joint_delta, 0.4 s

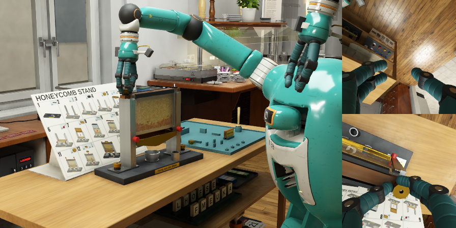R joints 132 67 -108 72 -55 88 159, 549 -276 287, 9 10 -99, 67 73 13, 15, tips 0 -19 144, 12 4 143, -12 24 148. L joints 113 97 -55 109 -63 106 110, 375 325 365, 26 -10 -96, 44 90 3, 38, tips 0 28 146, 12 -27 146, -12 -27 147. Torso joints 468. Base. Camera 1004 1061 480, -41 -89 -19, -91 41 0

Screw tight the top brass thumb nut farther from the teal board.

R500500500493496500496519t500495501i500530504m500500499 L500502501501501500500501t500500500i500500500m500500500
